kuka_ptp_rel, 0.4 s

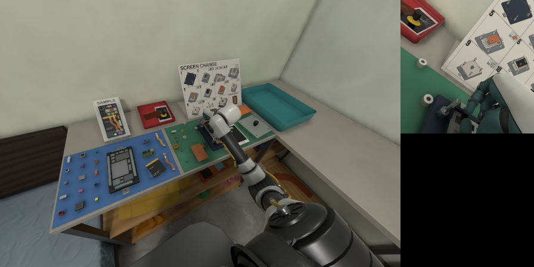R joints 20 33 114 20 -76 18, 550 -387 33, 20 -8 -98, 97 -12 21, 1, tips 18 35 107, 19 56 108, 6 44 67, -10 41 59, -21 41 53. Torso joints 231. Base. Head -32 40. Camera 133 -48 522, 55 -40 -73, -52 -85 7

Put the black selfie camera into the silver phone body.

PTP_REL {A1 -0.82, A2 0.75, A3 -0.71, A4 1.15, A5 1.73, A6 3.06}
GRIP(0.0)
